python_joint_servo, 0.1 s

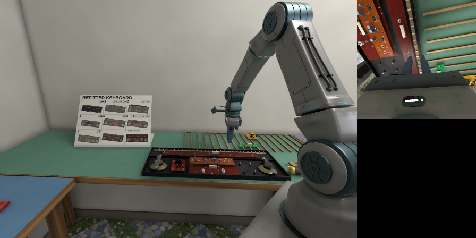R joints 30 30 -2 110 1 40 -74, 468 -251 87, 1 0 -100, 66 -75 1, 21. Torso joints 494. Base. Camera 45 465 445, 71 -63 -30, -66 -75 1
arm.servo_j([0.526, 0.525, -0.031, 1.917, 0.024, 0.693, -1.287])
arm.gripper.move(0.021)
torso.move(0.494)
base.move(0.000, 0.000, 0.000)

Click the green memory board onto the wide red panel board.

arm.servo_j([0.659, 0.577, -0.017, 1.817, 0.016, 0.740, -1.452])
